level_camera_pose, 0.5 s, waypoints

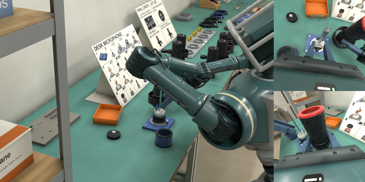R 122 703 1464, -78 25 -58, -60 -1 80, 53. L 136 687 1338, -58 77 27, 42 0 91, 29. Base. Camera 795, 1 43 90, 100 -3 0
R531676616422525442440499580053 L534672584442577527542500591029 B500500500

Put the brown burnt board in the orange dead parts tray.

R531676616422525442440499580044 L532668569458588520543500590001
